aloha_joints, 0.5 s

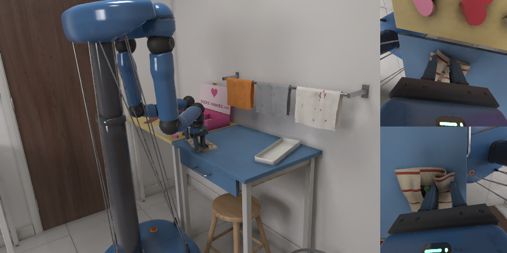R joints -34 -4 99 0 -96 -56, 355 -28 806, -1 0 -100, -100 0 1, 33. L joints -9 -3 99 1 -98 -80, 405 160 810, -4 -1 -100, 100 0 -4, 32. Torso joints 737. Base. Camera -519 -1444 1431, 48 83 -29, 85 -52 -7
[-0.162, -0.050, 1.726, 0.012, -1.716, -1.404, 0.34, -0.593, -0.063, 1.729, 0.007, -1.670, -0.978, 0.35, 0.737, 0.000, 0.000, 0.000]

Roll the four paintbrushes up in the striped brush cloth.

[-0.162, -0.049, 1.714, 0.011, -1.707, -1.404, 0.34, -0.593, -0.063, 1.718, 0.007, -1.660, -0.978, 0.35, 0.736, 0.000, 0.000, 0.000]
